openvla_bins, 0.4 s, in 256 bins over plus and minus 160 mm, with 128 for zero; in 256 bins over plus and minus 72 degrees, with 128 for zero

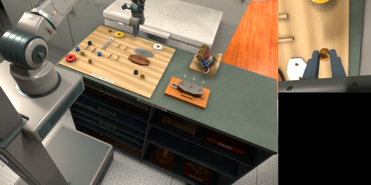R -20 -367 1251, -7 65 76, 41 -68 61, 19. Base. Camera 1585, 7 -65 -76

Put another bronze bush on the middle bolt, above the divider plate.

170 162 76 128 128 128 0 128 128 128
